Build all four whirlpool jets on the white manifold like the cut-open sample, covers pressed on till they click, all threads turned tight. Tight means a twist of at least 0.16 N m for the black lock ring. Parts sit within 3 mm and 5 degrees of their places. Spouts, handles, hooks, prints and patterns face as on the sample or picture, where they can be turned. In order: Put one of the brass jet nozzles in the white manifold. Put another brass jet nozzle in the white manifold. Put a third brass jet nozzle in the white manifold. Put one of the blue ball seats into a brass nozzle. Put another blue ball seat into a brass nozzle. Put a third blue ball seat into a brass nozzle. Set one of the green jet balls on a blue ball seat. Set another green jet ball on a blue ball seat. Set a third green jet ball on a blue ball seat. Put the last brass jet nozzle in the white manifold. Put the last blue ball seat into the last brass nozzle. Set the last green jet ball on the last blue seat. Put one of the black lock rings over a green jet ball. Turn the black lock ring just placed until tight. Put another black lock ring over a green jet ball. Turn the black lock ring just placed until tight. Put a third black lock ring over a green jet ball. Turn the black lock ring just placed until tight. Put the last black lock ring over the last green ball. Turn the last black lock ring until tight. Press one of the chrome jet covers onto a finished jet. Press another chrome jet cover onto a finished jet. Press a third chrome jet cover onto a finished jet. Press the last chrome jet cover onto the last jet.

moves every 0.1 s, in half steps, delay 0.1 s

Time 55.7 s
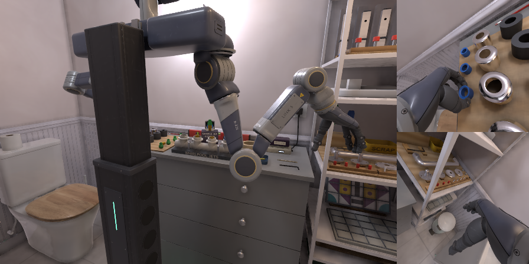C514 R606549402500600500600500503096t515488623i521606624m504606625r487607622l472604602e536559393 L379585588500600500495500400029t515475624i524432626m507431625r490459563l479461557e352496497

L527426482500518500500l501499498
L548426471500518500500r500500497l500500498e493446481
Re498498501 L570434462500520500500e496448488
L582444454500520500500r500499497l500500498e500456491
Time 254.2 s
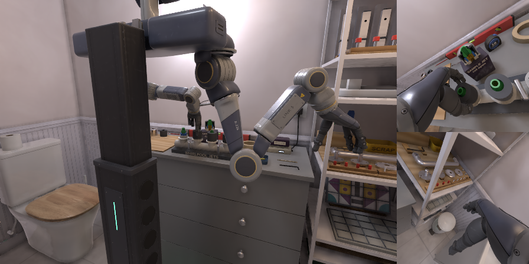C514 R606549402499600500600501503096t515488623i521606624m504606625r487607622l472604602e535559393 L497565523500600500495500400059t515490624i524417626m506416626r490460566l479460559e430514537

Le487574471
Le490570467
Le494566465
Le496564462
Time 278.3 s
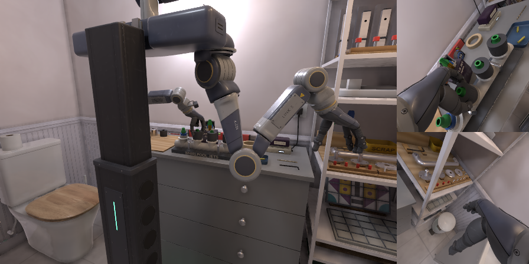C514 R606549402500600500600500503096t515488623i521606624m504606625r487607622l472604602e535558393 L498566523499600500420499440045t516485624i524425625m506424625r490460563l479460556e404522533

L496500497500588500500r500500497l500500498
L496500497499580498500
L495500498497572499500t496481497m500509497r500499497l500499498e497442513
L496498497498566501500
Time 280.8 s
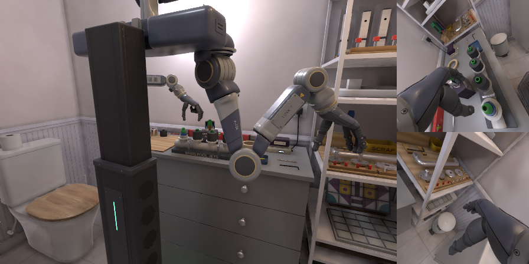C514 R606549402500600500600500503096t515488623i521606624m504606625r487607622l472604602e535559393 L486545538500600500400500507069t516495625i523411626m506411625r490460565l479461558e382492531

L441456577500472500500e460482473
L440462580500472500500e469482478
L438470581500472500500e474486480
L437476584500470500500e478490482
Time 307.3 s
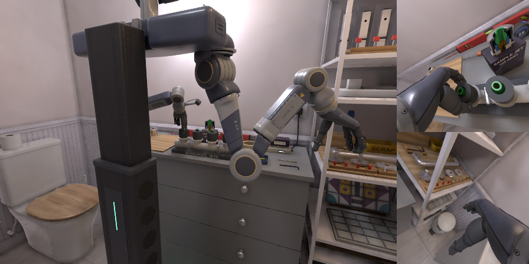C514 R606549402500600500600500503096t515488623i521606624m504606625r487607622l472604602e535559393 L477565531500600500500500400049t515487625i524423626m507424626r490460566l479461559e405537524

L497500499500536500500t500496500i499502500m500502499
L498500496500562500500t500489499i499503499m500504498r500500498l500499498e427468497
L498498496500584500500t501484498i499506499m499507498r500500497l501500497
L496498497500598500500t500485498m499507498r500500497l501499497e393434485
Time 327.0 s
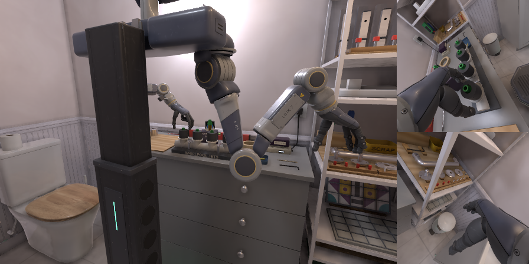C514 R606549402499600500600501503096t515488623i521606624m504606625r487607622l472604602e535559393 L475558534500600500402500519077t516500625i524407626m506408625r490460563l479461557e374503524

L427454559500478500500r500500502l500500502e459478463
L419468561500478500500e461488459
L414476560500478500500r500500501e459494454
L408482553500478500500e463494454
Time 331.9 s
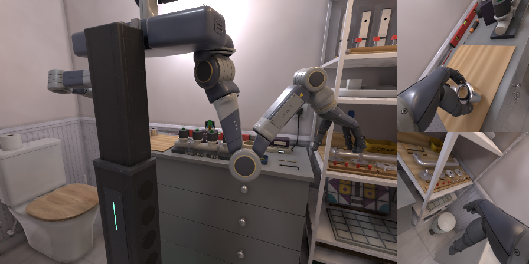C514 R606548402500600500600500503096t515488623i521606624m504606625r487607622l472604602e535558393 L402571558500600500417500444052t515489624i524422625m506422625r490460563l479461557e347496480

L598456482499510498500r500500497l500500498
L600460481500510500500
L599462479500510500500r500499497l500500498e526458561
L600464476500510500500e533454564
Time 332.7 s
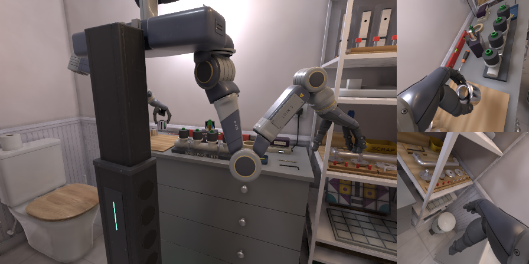C514 R606549402500600500600500503096t515488623i521606624m504606625r487607622l472604602e535559393 L447554549500600500409500458052t515490624i524423625m506422625r490459557l479460552e359475506

L596472465499510498500m500512497r500499499l500499499e547516561
L595474463499510498500e556512561
L596476460500510500500e564520564
L597476457502510499500e574516561
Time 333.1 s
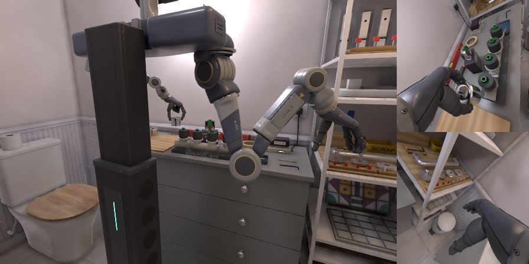C514 R606549402500600500600500503096t515488623i521606624m504606625r487607622l472604602e535559393 L472548541500600500406500466052t515490624i524423625m506422626r490458556l478458551e374477524

L596476456501510497500e586498555
L593476453499510498500
L592478451500510500500
L593482448500510500500e603488535
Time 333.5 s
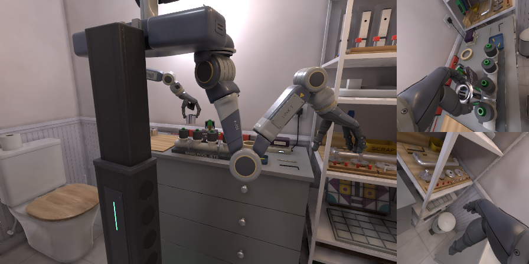C514 R606549402500600500600500503096t515488623i521606624m504606625r487607622l472604602e535559393 L493543531500600500403500474052t515490624i524423625m506422626r490458556l478458551e394476535

L592484447500510500500
L590484448501510497500
L592488447501510497500e602500511
L592496447500510500500e609500503
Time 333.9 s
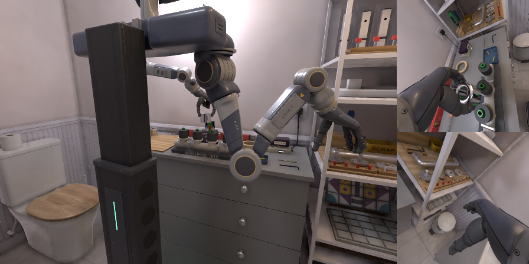C514 R606549402500600500600500503096t515488623i521606624m504606625r487607622l472604602e535559393 L515540520500600500402500482052t515490624i524423625m506422626r490458556l478458551e418474540

L588504448500510500500e606508496
L578520454499510498500e590520492
L563532461501510497500
L536534477501508497500
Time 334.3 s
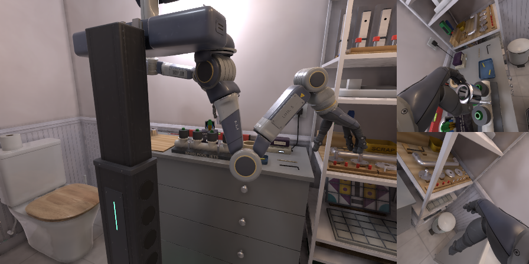C514 R607549402499600500600501503096t515488623i521606624m504606625r487607622l472604602e535558393 L532541510500600499401499488052t515490624i524423625m506422626r490458556l478458551e435476539

L511528490500506500500
L498514496
L496504500
L496500500501500497500
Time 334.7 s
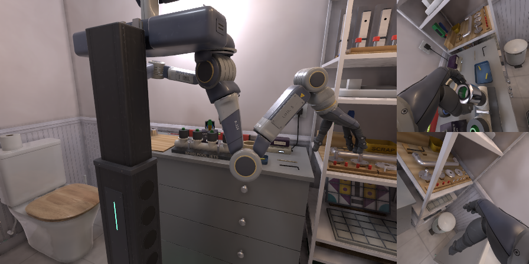C514 R606549402500600500600500503096t515488623i521606624m504606625r487607622l472604602e535558393 L538548507499600500400499493052t515490624i524423625m506422626r490458556l478458551e441481538

hold
L497498499500500500500
Lt502477497i498512499r500499499
hold
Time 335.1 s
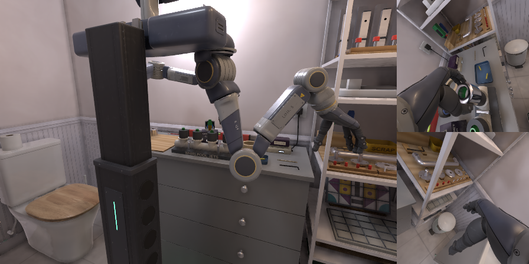C514 R606549402499600500600501503096t515488623i521606624m504606625r487607622l472604602e535558393 L537548507500600500400500493052t515490624i524423625m506422626r490458556l478458551e441481538

hold
hold
L496498500
L494498501
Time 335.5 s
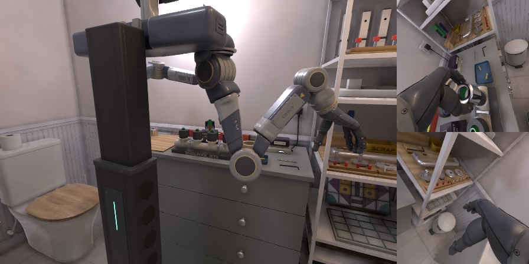C514 R606549402499600500600501503096t515488623i521606624m504606625r487607622l472604602e535558393 L537548507500600500400500493052t516490624i524423626m506422626r490457555l478458551e441481538

hold
hold
hold
L499514498
L502530499
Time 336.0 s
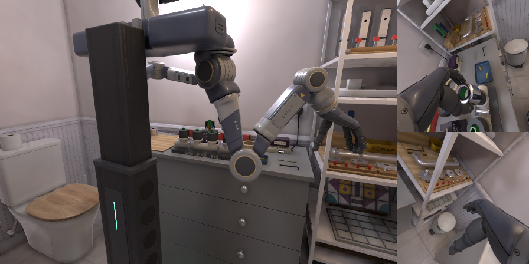C514 R606549402499600500600501503096t515488623i521606624m504606625r487607622l472604602e535558393 L537548507500600500400500493052t516490624i524423626m506422626r490457555l478458551e441482538

L501532502e506512499
L500528500
L497528499
L496530497
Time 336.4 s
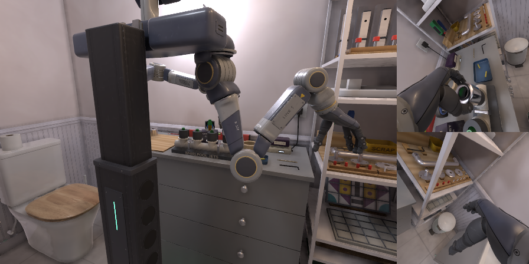C514 R606549402499600500600501503096t515488623i521606624m504606625r487607622l472604602e536559393 L538555507500600500400500493052t516490624i524423626m506422626r490457555l478458551e442485538

L497534499
L497532499
L497526499
L497518499
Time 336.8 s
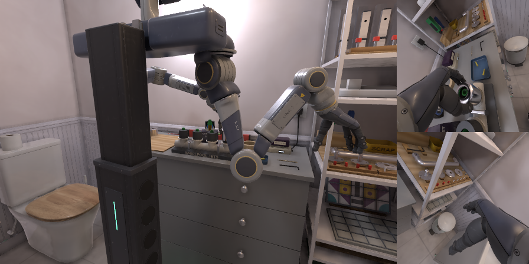C514 R606549402500600500600500503096t515488623i521606624m504606625r487607622l472604602e536559393 L538562507500600500400500493052t516490624i524423626m506423626r490457555l478458551e443489538

L497510499
hold
hold
hold
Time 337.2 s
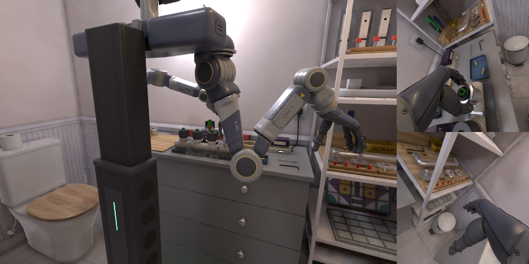C514 R606549402500600500600500503096t515488623i521606624m504606625r487607622l472604602e536559393 L538564507500600500400500493052t516490624i524423626m506423625r490457556l478458551e443491538

Lt501462491i498519495m500518494r500500501
L496506500t504445480i497528492m499526490l501500501
L496512500t504443477i497529491m499527489e504498500
L496518502t505442476i497529491m499528489e502504499
L496524502i498530491r500500499l500500499e502516499
L496532502e502520499
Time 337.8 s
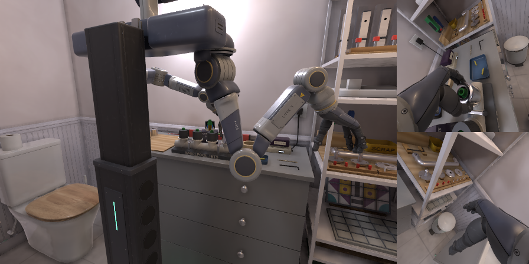C514 R606549402500600500600500503096t515488623i521606624m504606625r487607622l472604602e535558394 L538564507501600500400501493050t515489624i523424625m506424624r490457557l479458552e443491538

L497536504e502520499
L496540502e504520498
hold
hold
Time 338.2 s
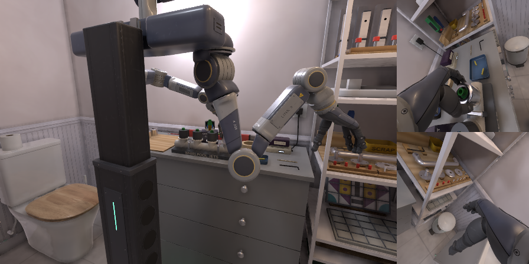C514 R606548402500600500600500503096t515488623i521606624m504606625r487607622l472604602e535558393 L538565507502600500400502493050t515491624i524426625m506426623r490457556l478458551e444492538

hold
L493520504t505446482i497523493m500523493
L493508504t504453487i498519495m500519495r499499499l500499499
L495502503t502462492i498516497m500516497
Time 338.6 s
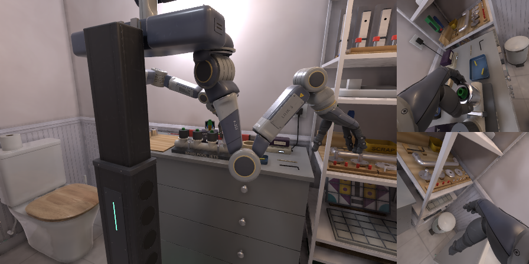C514 R606549402500600500600500503096t515488623i521606624m504606625r487607622l472604602e535559393 L538565507501600500400501493051t516491624i524426625m507425623r490457555l478458550e443491538

L495496503t501470495i498511498m499512498r500499498l500499499
L494492501t500479498i499507499m499508500r500499499
L494492501t499484499i499505499m500506500
L496492502t499486499i499505499m500506499r500500501l500501501
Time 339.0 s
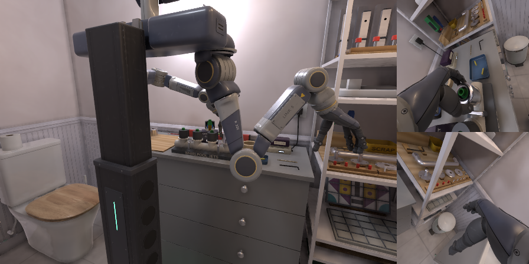C514 R607549402499600500600501503096t515488623i521606624m504606625r487607622l472604602e535559393 L538565507501600500400501493052t516491624i524424625m506424625r490456554l478457549e443491538

L496492502t499488499i499505499m500506499
Lt499489499i499504499m500505499r500501501l501501501
Lt499490500i499504500r500501502l501501501
Lt499493500i499503500m500504500
Lt500498500i500501500m500502500r500499500
L496492502t500501500i500500499m500499500r500499499l499499499
Lt500502500i500498500m500498500
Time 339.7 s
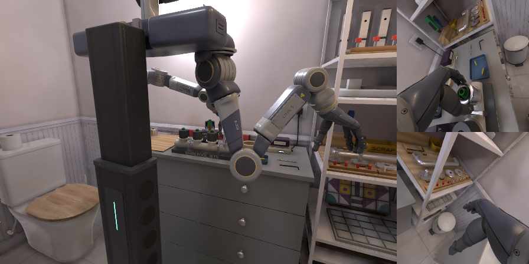C514 R606549402499600500600501503096t515488623i521606624m504606625r487607622l472604602e535558393 L538564507500600500400500493055t516492625i524423626m506423625r490457556l478459551e443490538

Lt500503500i500497500m500497500r500500499
Lt500504499i500496500m500496499
L496498497t499509500i500487500m500487500r500502504l500500503
L496486497t499505500m500488500r500501504l501501503
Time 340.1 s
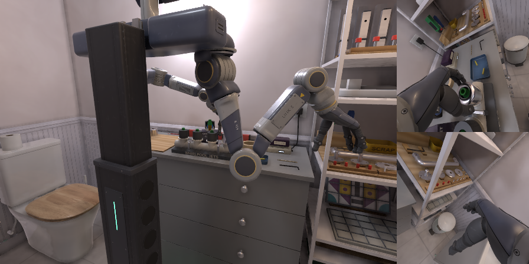C514 R606549402499600500600500503096t515488623i521606624m504606625r487607622l472604602e535558393 L538563508500600500400500493061t516495624i524419625m506419625r490457555l477458550e443490538

L494472501t499502500r500502507l501502504e494476501
Re502500499 L478458509500496500500r500501504l502502506
L458450519500490500500t500499500r500500503
L433458532500490500500r500500502l500500503
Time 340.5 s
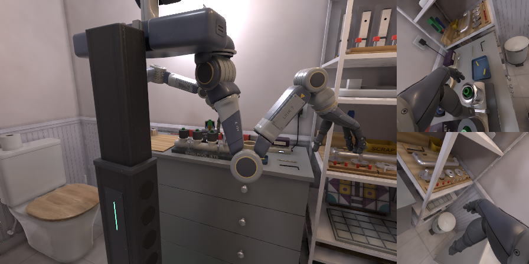C514 R607549402499600500600501503096t515488623i521606624m504606625r487607622l472604602e535558393 L535556509500600500400500491077t515500624i524408625m507408625r490459562l478460557e438483539

L412472543500490500500r500500502l500500502
L405482548500490500500r500500502e400480506
L404492549500490500500r500500502e398480498
L405500546498490501500r500501501l501501500e394486491
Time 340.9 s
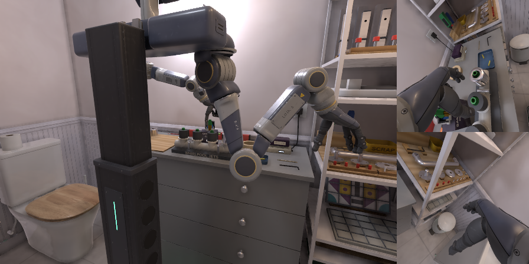C514 R606549402500600500600500503096t515488623i521606624m504606625r487607622l472604602e535558393 L516551519501600500401501483077t515500624i524408625m507408625r490459565l478460559e415479540

L405502546498490501500r500501501e397492483
L405504546501490502500e398492476
L403508547501490502500e401494468
L403512547500490500500e408494459
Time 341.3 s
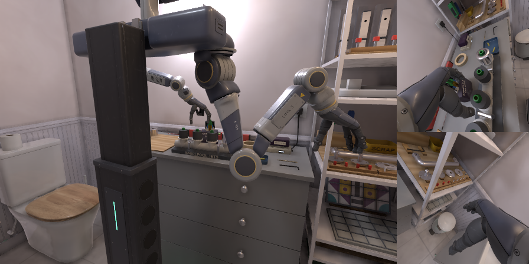C514 R606549402499600500600501503096t515488623i521606624m504606625r487607622l472604602e535558393 L495551529500600500403500475077t515499624i524408625m507408625r490460566l479461559e392477535

L405512548500490500500e409494454
L405512548500490500500e418500450
L406514545500490500500e428504447
L406516545501490502500e432510445
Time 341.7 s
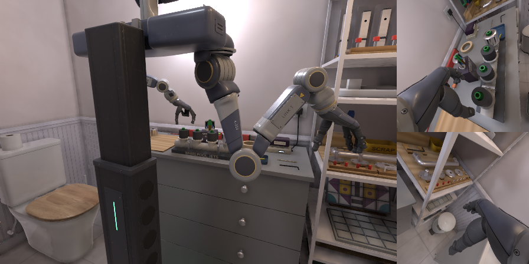C514 R606549402500600500600500503096t515488623i521606624m504606625r487607622l472604602e535559393 L474554540501600500405501467077t515499624i524408625m507408625r490460566l479461559e373477523

L405516548501490502500e435520443
L405518548500490500500e445526445
L407520547500490500500e453530448
L407520547501492502500e459532449
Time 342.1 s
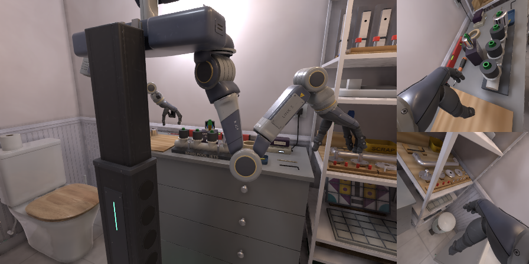C514 R606548402500600500600500503096t515488623i521606624m504606625r487607622l472604602e535558393 L453558551501600500408501460077t515499624i524408625m507408625r490460566l479461559e360483510

L407520547501492502500e464536451
L406520545500490500500e469536453
L406522545500490500500
L407524547501490502500
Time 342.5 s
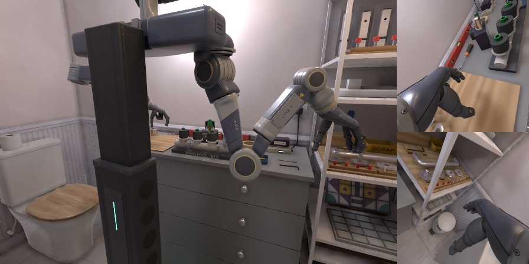C514 R606549402500600500600500503096t515488623i521606624m504606625r487607622l472604602e535558393 L432563562501600500412501453077t515499624i524408625m507408625r490460566l479461559e353491500

L409526546501490502500e490534476
L409528546500490500500e495528485
L411528545500490500500
L417528540501490502500
